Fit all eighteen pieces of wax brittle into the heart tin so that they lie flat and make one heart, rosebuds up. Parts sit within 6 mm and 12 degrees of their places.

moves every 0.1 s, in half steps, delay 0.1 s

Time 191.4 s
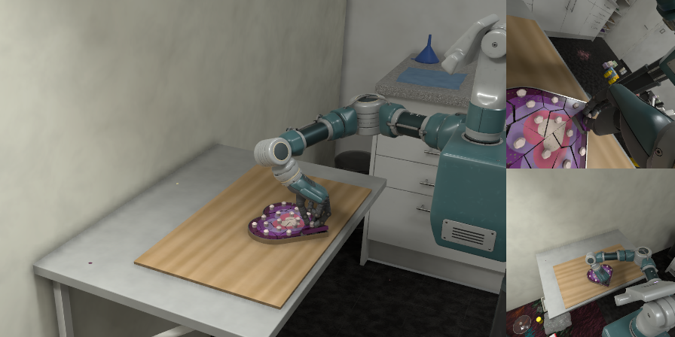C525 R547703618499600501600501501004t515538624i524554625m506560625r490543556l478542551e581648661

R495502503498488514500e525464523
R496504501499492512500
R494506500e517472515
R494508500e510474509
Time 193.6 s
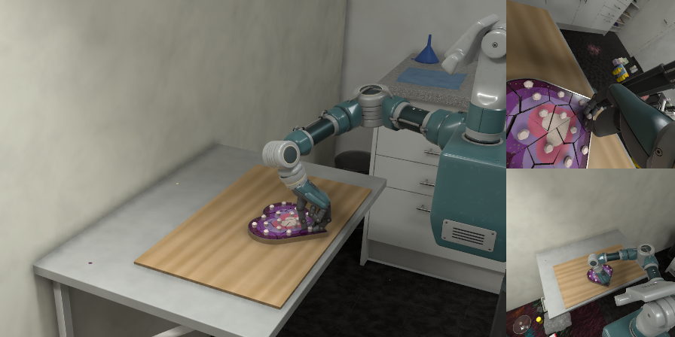C525 R547707618489599499599511508009t514535624i524556624m506561624r490542556l478542551e582642663

R498478501500502500500m501505500r500499505l501499504
R499470504501506498500t500498500m500501500r500499503l500499503
R502466515499518498500t500497500m500499500r500500502l500499504
R508468531497532495500m500498500
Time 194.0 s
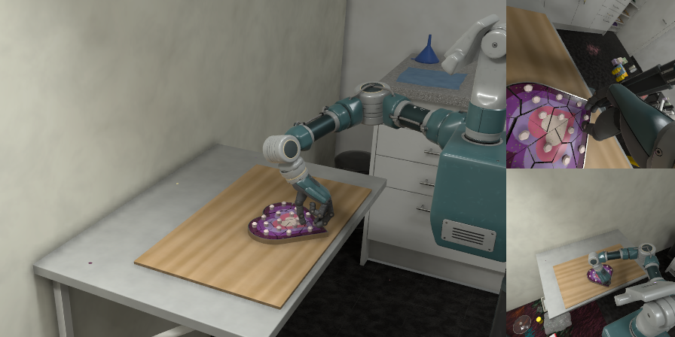C525 R547702619489599499599511505024t515529624i524566625m506569625r490541561l478539555e584640665

R516462550496550493500t500496500i500503500m500501500r500500502l501500503e572474548
R524454564496566493500t500498500i500501500m500500501r500500502e593470556
R528444574496576491500t500495500i500505500m500504500r500500502e610470559
R531438579496580491500t500499500i500501500m500501500r500500502l500500501e616468552
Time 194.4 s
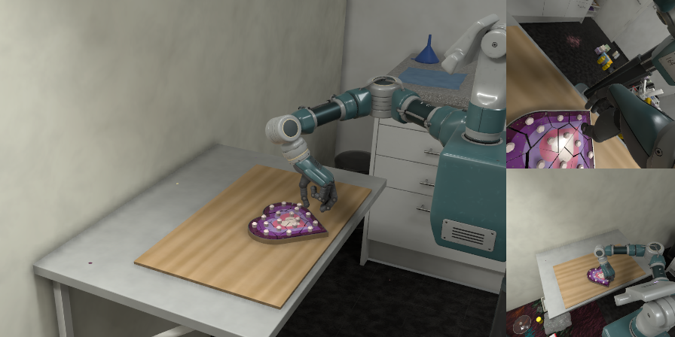C525 R552693630493600500594507467028t515525624i524568625m506569626r490541564l479539559e598636673

R530436574499576489500t500494500i500506500m500505499r500500502
R526438565500568492500t500499500i500501500m500501500
R518448548500552494500t500494500i500506500m500506500
R510460534499536496500t500499500i500501500m500501500
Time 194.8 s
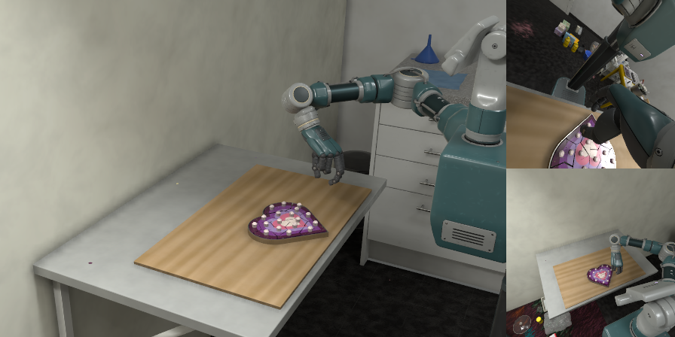C525 R559680644499600500566501425036t515521624i524573625m506573625r490541566l479539560e614632679

R501476519501518496500t500494500i500506500m500506500
R496488507501508498500t500495500i500505500m500505500
R495496503
hold
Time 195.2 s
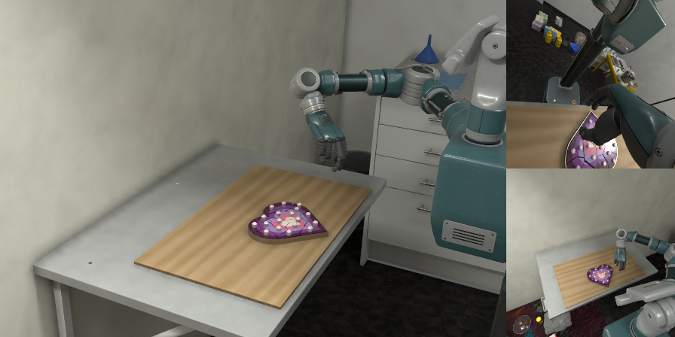C525 R561675647500600500556500417048t515516624i524579625m506579625r490541566l479539560e616631680

hold
hold
hold
hold
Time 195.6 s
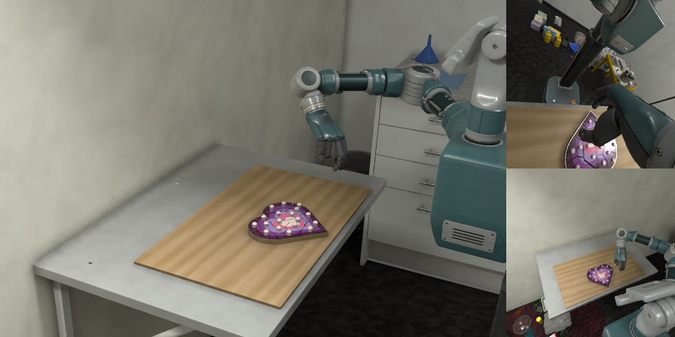C525 R561675647500600500556500417050t515514624i524580625m506580625r490541566l479539560e616631680

hold
hold
hold
hold
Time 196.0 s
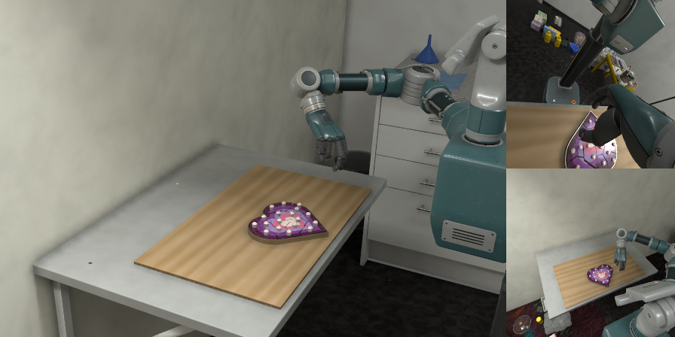C525 R561675647500600500556500417050t515514624i524580625m506580625r490541566l479539560e616631680

hold
hold
hold
hold
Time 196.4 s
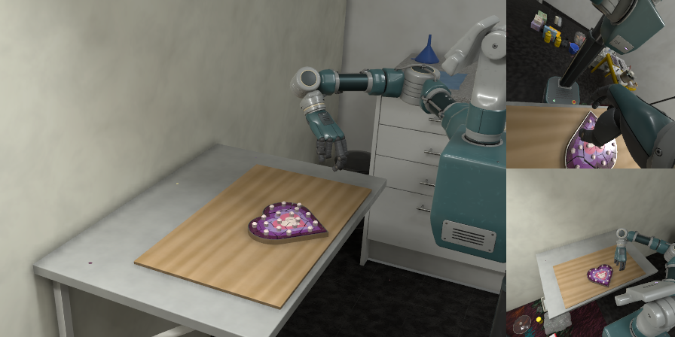C525 R561675647500600500556500417050t515514624i524580625m506580625r490541566l479539560e616631680

done
